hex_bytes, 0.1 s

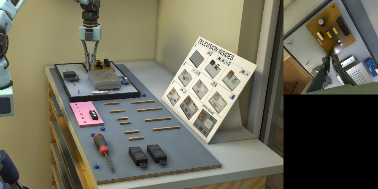R -211 574 1892, 1 100 0, 100 -1 -2, 7. Base. Camera 644, 1 35 94, 100 -4 0

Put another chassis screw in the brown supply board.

800800800800800800D63800800800
